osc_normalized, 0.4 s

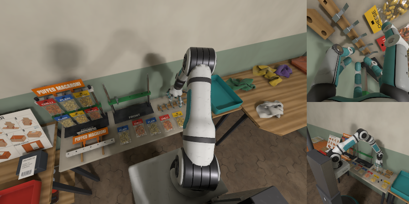R 625 -221 147, 16 6 -99, 0 100 7, 34, tips 0 -26 147, 89 -29 145, 14 20 146, -14 20 146, -25 -8 147. Base. Camera 14 161 1007, 57 -20 -79, -33 -94 0

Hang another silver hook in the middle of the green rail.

[0.029, -0.546, -0.154, -0.026, 0.006, 0.004, 0.57, 0.000, 0.000, 0.000, 0.000, 0.000, 0.000, 0.000, 0.000, 0.000, 0.000, 0.000, 0.000, 0.000, 0.000, 0.000, 0.000, 0.000, 0.000]
